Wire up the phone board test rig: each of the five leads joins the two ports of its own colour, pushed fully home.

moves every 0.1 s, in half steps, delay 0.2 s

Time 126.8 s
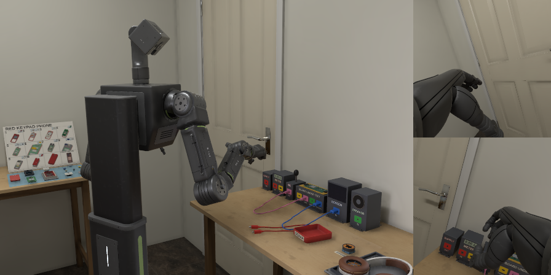C511 R564605664521575563581450531017t514518590i514560592m506537562r492534555l482533550e503607568 L461605750558575532483550415081t513510603i518411604m503410605r489410602l476412586e384611662

B502490414
B502490414
B501490414
B501490414
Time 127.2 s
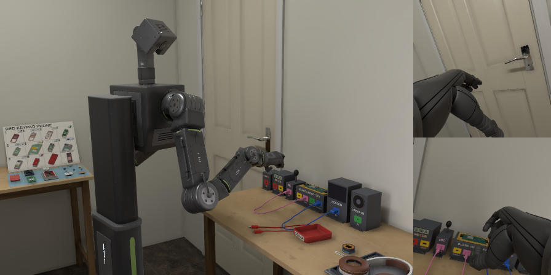C511 R576606627537575555586450510017t514518590i514560592m506537562r492534555l482533550e492607550 L499605737564575516462550422081t513510603i518411604m503410605r489410602l476412586e402611671

B502490414
B502490416
B502491418
B501491419
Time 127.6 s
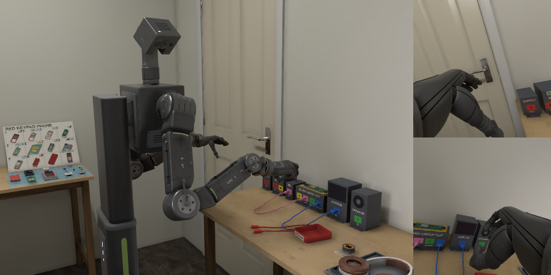C511 R578606589550575544586450487017t514518590i514560592m506537562r492534555l482533550e477607535 L532605714566575500443550434081t513510603i518411604m503410605r489410602l476412586e421611675

B501491421
B502491425
B502492428
B501492431
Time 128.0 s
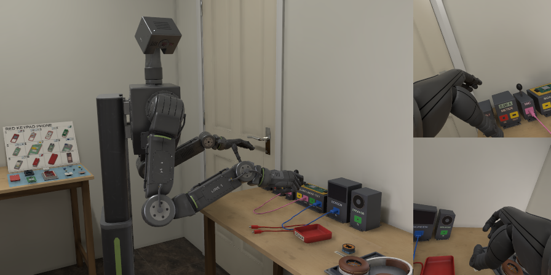C511 R573605558558575533581450470017t514518590i514560592m506537562r492534555l482533550e461607525 L553605690565575486431550447081t513510603i518411604m503410605r489410602l476412586e439611675

B501492435
B501493440
B501494444
B501494449
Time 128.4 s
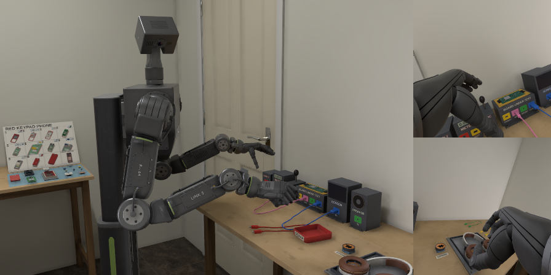C511 R560606527564575520573450453017t514518590i514560592m506537562r492534555l482533550e446607520 L570605661560575472421550463081t513510603i518411604m503410605r489410602l476412586e454611671

B502494454
B501495460
B501496465
B501497471
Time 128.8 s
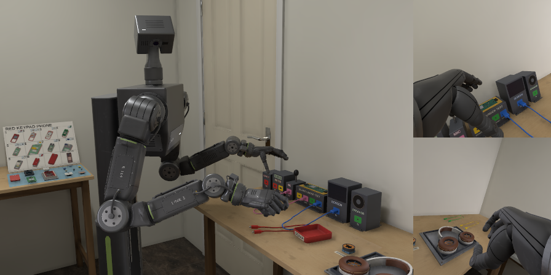C511 R551606512565575512567450445017t514518590i514560592m506537562r492534555l482533550e434607518 L576605643556575465417550473081t513510603i518411604m503410605r489410602l476412586e464611666

B501498477
B500498483
B500498488
hold
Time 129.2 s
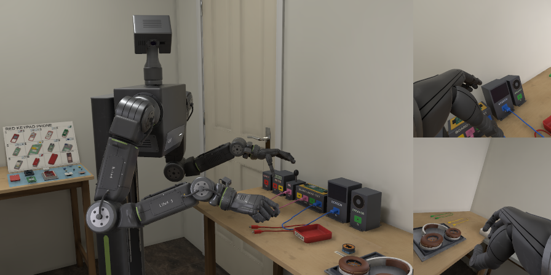C511 R544605503566575507563450440017t514518590i514560592m506537562r492534555l482533550e428607518 L579605633554575461416550479081t513510603i518411604m503410605r489410602l476412586e468611664

hold
hold
hold
E509500
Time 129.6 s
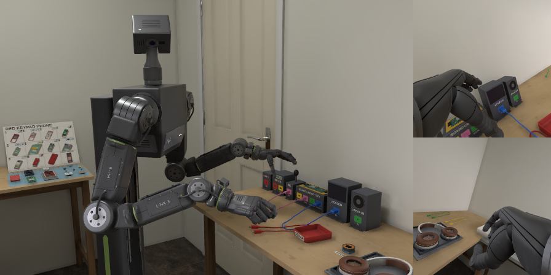C511 R543605502566575507562450439017t514518590i514560592m506537562r492534555l482533550e428607518 L579605631553575461416550480081t513510603i518411604m503410605r489410602l476412586e469611663

E529500
E557500
E587500
E615500
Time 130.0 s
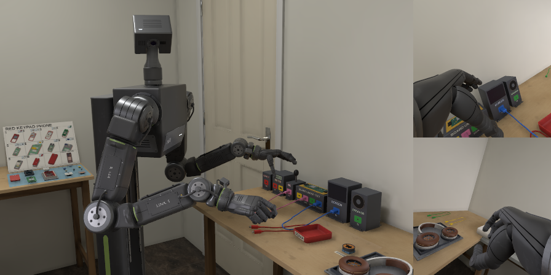C511 R543605502566575507562450439017t514518590i514560592m506537562r492534555l482533550e428607518 L579605631553575461416550480081t513510603i518411604m503410605r489410602l476412586e469611663

E638500
E656500
E666500
E669500
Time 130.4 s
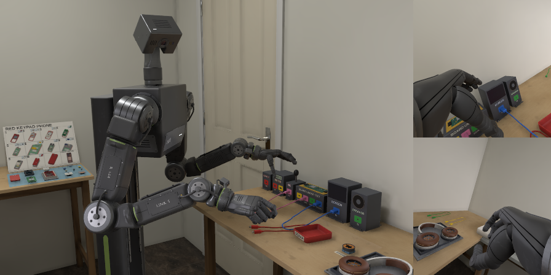C511 R543605502566575507562450439017t514518590i514560592m506537562r492534555l482533550e428607518 L579605631553575461416550480081t513510603i518411604m503410605r489410602l476412586e469611663

E665500
E654500
E636500
E612500
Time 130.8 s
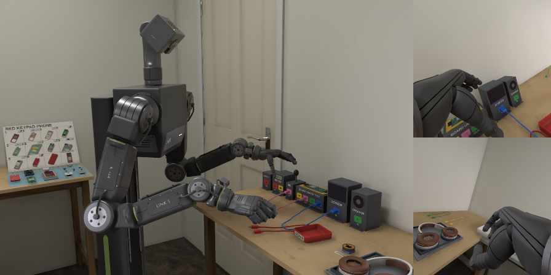C511 R543605502566575507562450439017t514518590i514560592m506537562r492534555l482533550e428607518 L579605631553575461416550480081t513510603i518411604m503410605r489410602l476412586e469611663

E583500
E551500
hold
hold
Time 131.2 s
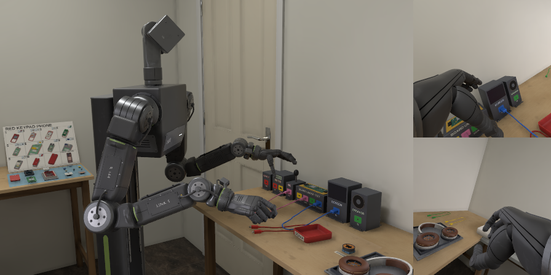C511 R543605502566575507562450439017t514518590i514560592m506537562r492534555l482533550e428607518 L579605631553575461416550480081t513510603i518411604m503410605r489410602l476412586e469611663

hold
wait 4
Lm500503500
Li498500500m500520498r500513501l500504502
Li496500500m501543484r500537494l502524506
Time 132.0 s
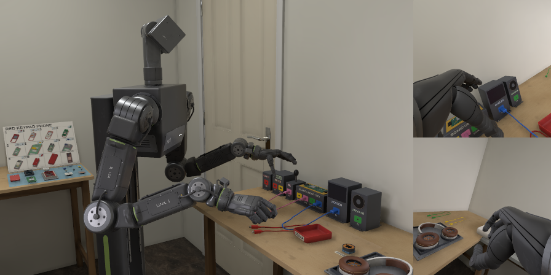C511 R543605502566575507562450439017t514518590i514560592m506537562r492534555l482533550e428607518 L579605631553575461416550480081t513510603i518411604m503411605r489410602l476412586e469611663

Li496500500m502546463r502552471l505548493
Li497500500m501528464r502539456l506549469
Lm501509478l504527460
Lm500502493r501503485
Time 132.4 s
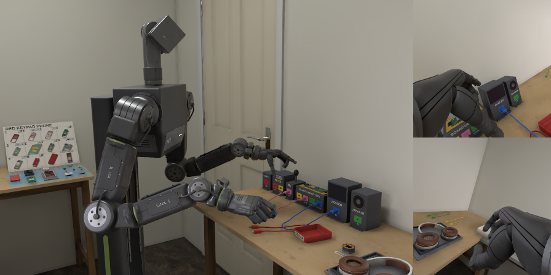C511 R543605502566575507562450439017t514518590i514560592m506537562r492534555l482533550e428607518 L579605631553575461416550480061t513510603i513411604m505462569r491466567l482467569e469611663

Lm500501495l500499492
L498500499t500499500i500501500r500500496l500499497
L488516488t500493501i500506501r500499496e487498501
L476536474500502500500t500490499i500511496
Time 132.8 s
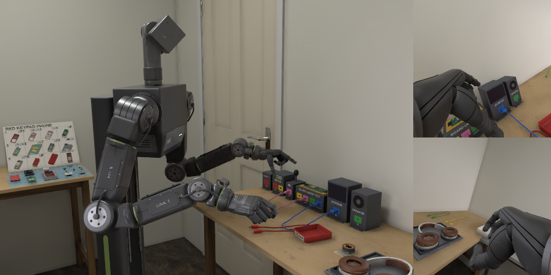C511 R543605502566575507562450439017t514518590i514560592m506537562r492534555l482533550e428607518 L579605631553575461416550480059t513509603i513412604m505463562r492467557l482467551e469611663

L467548466500518504500t500488494i500515489
L464550463498536510500t500487487i500513487
L468546464498550514500t500490488i501510491
L472546468499558517500t500490493i501510497
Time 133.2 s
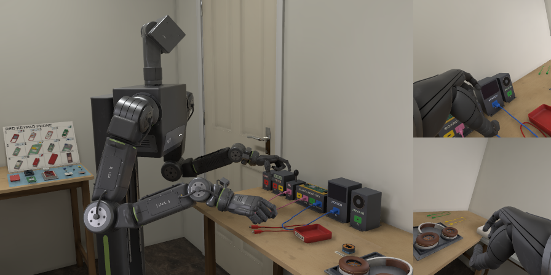C511 R543605502566575507562450439017t514518590i514560592m506537562r492534555l482533550e428607518 L574614624545576454412547491033t513493595i513431593m505464562r492466556l482467550e466610668

L475540472499560517500t500490497i500505499
L477536473501562518500t500494499i500505500
L479532473504562517500i500504500
L480530476505560518500
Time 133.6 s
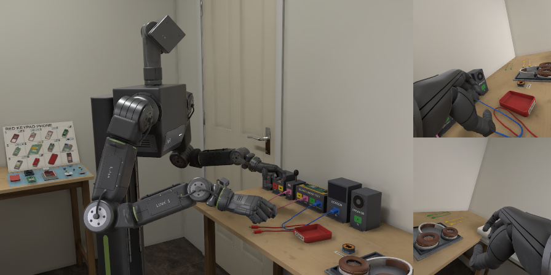C511 R543605502566575507562450439017t514518590i514560592m506537562r492534555l482533550e428607518 L568621618518580442411538525019t513483590i514439591m505464562r492466556l482467550e478598692

L484532482508558517500t500499500i500502500e630392556
L486530487511556516500t501498500e603432518
L487528486512558514500t501500500i500502500e572480485
L483524478510560513500t501494498i501507497m500500499r500500498l500500499e553514462
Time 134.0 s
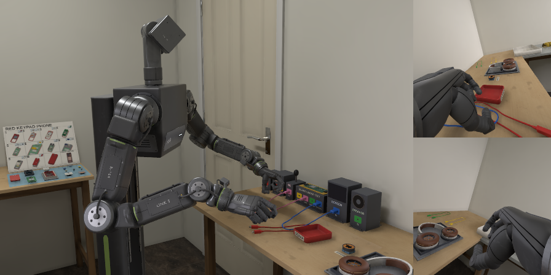C511 R543606502566575507562450439017t514518590i514560592m506537562r492534555l482533550e428607518 L565628614489583446422527556016t514482590i514442591m505464562r492466556l482467550e500580703

L483524473510562513500t500499500i500501500m500500501r499500500l501500500
L484526471512562512500t500499501i500498501m500500501r500500501
L483528473513560510500t500501501r500500501
L483530473514560508500
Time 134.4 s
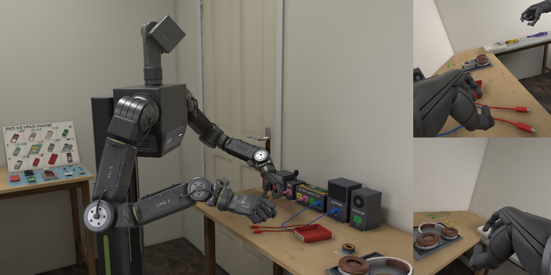C511 R543605502566575507562450439017t514518590i514560592m506537562r492534555l482533550e427607518 L561633610464584460447517583014t514480591i514443591m505464563r492466556l483467550e510584695

L484532476515560504500e562510431
L484532476518558503500e564504427
L487534479516554503500e559500428
L488534482514548502500e555494432
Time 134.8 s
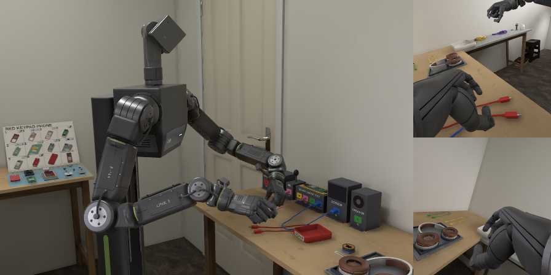C511 R543605502566575507562450439017t514518590i514560592m506537562r492534555l482533550e427607518 L558639606451586484480507598014t514480591i514442592m505464563r492466556l483467550e520586683

L490536487513538501500e548488444
L493536491509526499500e536488457
L495526496504514500500e523492473
L496512498503506499500
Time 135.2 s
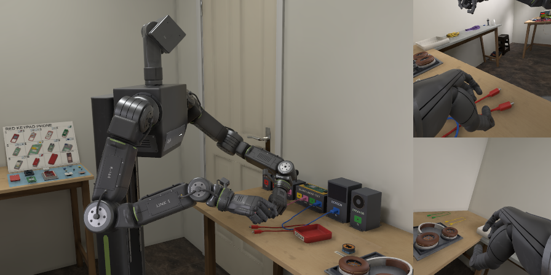C511 R543606502566575507562450439017t514518590i514560592m506537562r492534555l482533550e427607518 L557645604448586500501501600014t514480591i514442592m505464563r492466556l483467550e528585673

hold
hold
hold
hold
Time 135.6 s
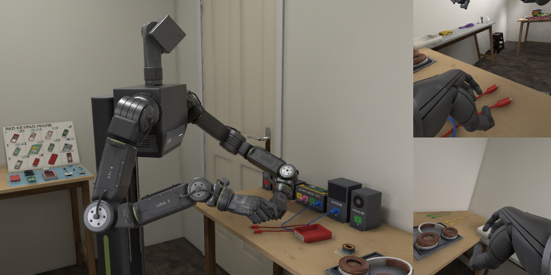C511 R543605502566575507562450439017t514518590i514560592m506537562r492534555l482533550e427607518 L556647604449586502504500600014t514480591i514442592m505464563r492466556l483467550e530584671

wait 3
L480504500
L465512500500502500500
L454522500
L456530501500504500500
L465536500
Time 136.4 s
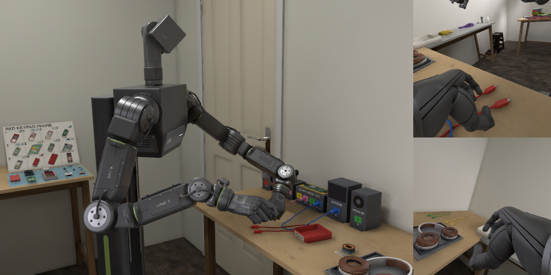C511 R543605502566575507562450439017t514518590i514560592m506537562r492534555l482533550e427607518 L553648604448586503505500600014t514480591i514442592m505464563r492466556l483467550e528586673

L476536500
L485532500
L493526501
L496514500
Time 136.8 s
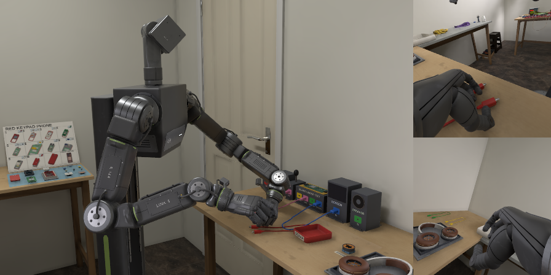C511 R543605502566575507562450439017t514518590i514560592m506537562r492534555l482533550e427607518 L547655604448586503506500600014t514480591i514442592m505464563r492466556l483467550e525588673

hold
hold
Lt500497500i500503500
Lt500495500i500505500
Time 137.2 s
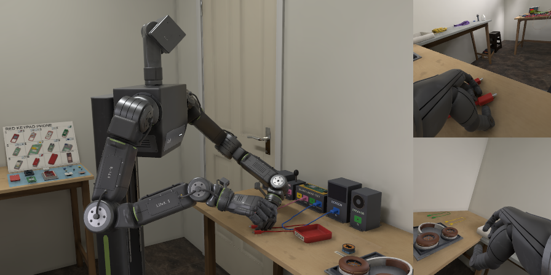C511 R543605502566575507562450439017t514518590i514560592m506537562r492534555l482533550e427607518 L547657604448586503506500600014t514480590i515442592m505464563r492466556l483467550e525589672

hold
Li500505500
Lt500498500i501505500
Lt500498500i501505500
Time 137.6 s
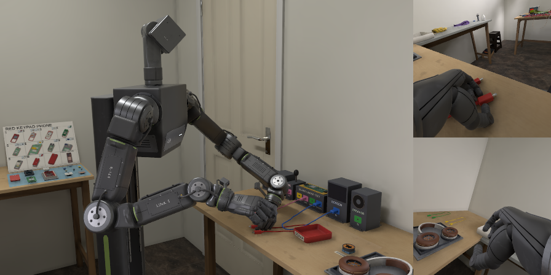C511 R543605502566575507562450439017t514518590i514560592m506537562r492534555l482533550e427607518 L547657604449586503506500600008t515475590i515447592m505464563r492466556l483467550e525589672

Lt500497500i501505500
Li500505500
Lt500496498i501505497m500500499
Lt502483491i504516489m500500498r500500498l500500498
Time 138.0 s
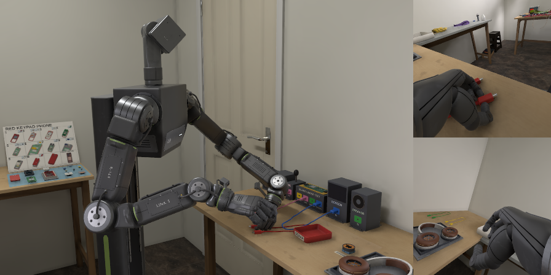C511 R543605502566575507562450439017t514518590i514560592m506537562r492534555l482533550e427607518 L547657604449586503506500600003t515474591i516452592m505464563r492466556l483467550e525589672

Lt504474482i506523480m500500497
Lt503479487i505520485m500500497r500500497l500500498
Lt502483491i504516490m500500497l501500498
Lt501487493i503514492m500500497r500500498
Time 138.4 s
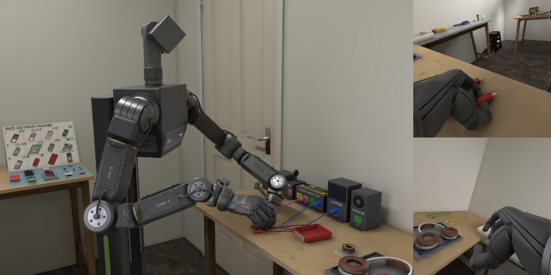C511 R543605502566575507562450439017t514518590i514560592m506537562r492534555l482533550e427607518 L547657604448586503506500600001t515472590i516453591m505464559r492466553l482467548e525589672

Lr500500498l500500498
Lm500500497r500500498l500500498
hold
Lm500500498r500500498l500500498
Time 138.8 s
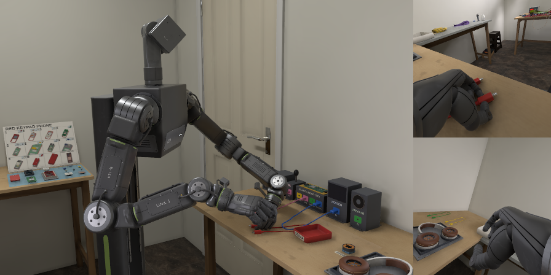C511 R543605502566575507562450439017t514518590i514560592m506537562r492534555l482533550e427607518 L547657604449586503506500600001t515472590i515453592m505464555r492466551l482467546e525589672

hold
Lm500499498r500499498
hold
L497492501
L497482501
L498466499r499499499l500499499
L498456499
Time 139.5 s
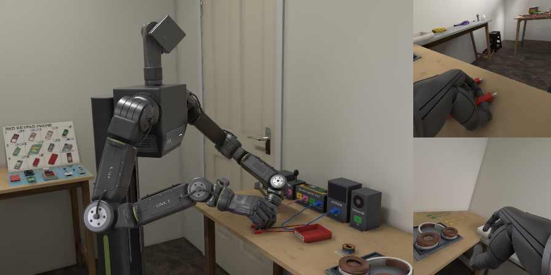C511 R543605502566575507562450439017t514518590i514560592m506537562r492534555l482533550e427607518 L547656604449586503506500600002t515472590i515453592m505463553r492466548l482467544e525589673

L500450500
L499452502t501485492i503515490r500499499l500499500
L499466502
Lt501486493i503514491
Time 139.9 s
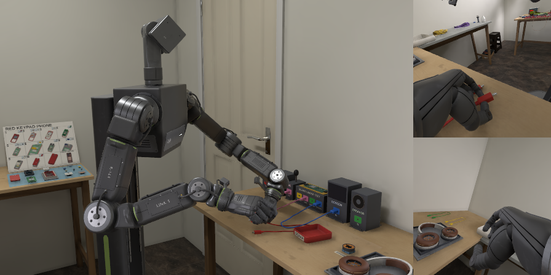C511 R543605502566575507562450439017t514518590i514560592m506537562r492534555l482533550e427607518 L547648604449586503506500600002t515472590i516453592m505463553r491465547l482466543e526586676

hold
L498498499
hold
hold
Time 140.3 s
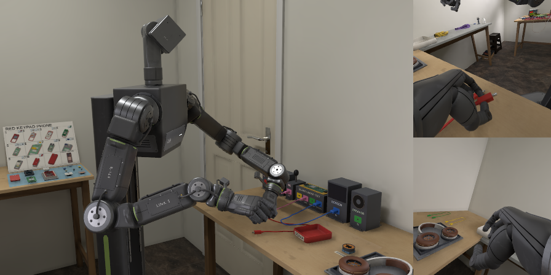C511 R543605502566575507562450439017t514518590i514560592m506537562r492534555l482533550e427607518 L547646604449586503506500600002t515472590i516453592m505463553r491464547l482465543e526585677

hold
L500470500497488503500
L503436499493474506500
L507402499489462510500e488466558
L511384496487454516500t503483490i504516488e488458562
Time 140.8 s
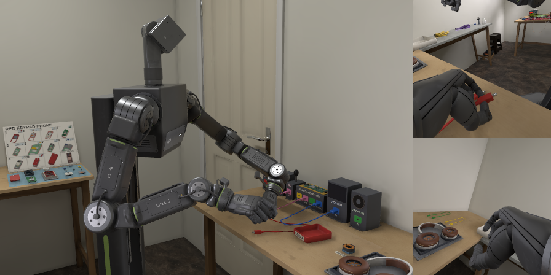C511 R543606502566575507562450439017t514518590i514560592m506537562r492534555l482533550e427607518 L547641604447585499499501600002t515472590i515453592m505463553r491464547l482465543e525584680

L513372495483452519500t503480488i504518486
L517368492482450521500t503478486i505520484
L522366490480452522500t504476483i506522481
L527368488479454524500t504474481i506524478
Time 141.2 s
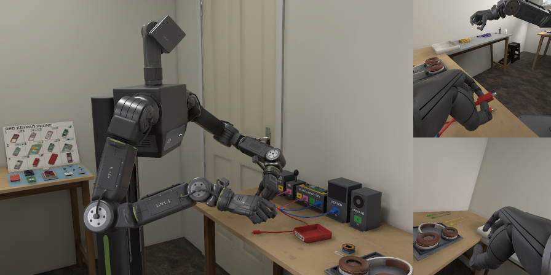C511 R543605502566575507562450439017t514518590i514560592m506537562r492534555l482533550e427607518 L549623602443580479475508596001t515472590i516453592m505463553r491464547l482465543e522576691

L532370487476456525500t504473479i507525476
L536372487476458525500
L542372490474460526500t504474480
L545374491474462526500e504468515
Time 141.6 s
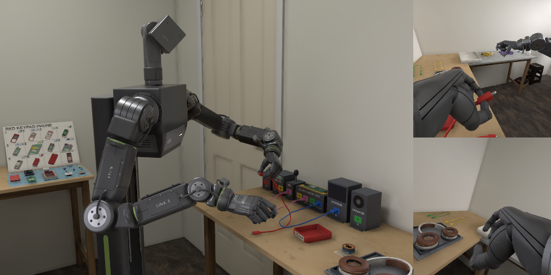C511 R543605502566575507562450439017t514518590i514560592m506537562r492534555l482533550e427607518 L555596599443566450445514582000t516471590i515453592m505463553r491464547l482465543e521570697

L549374497471464527500
L552376501471466527500
L553378508469468526500
L555380515467470525500
